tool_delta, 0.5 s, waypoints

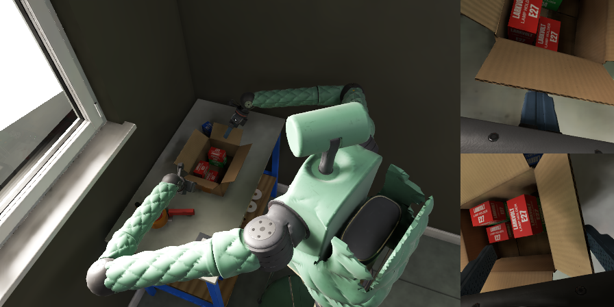R -93 1404 1290, -50 84 -23, 34 43 84, 110. L -279 1439 982, 29 82 50, 91 -8 -40, 0. Base. Camera 1597, -5 77 63, 100 7 0

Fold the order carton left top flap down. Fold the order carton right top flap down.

R502444494 L555501502500500500500 B500500500
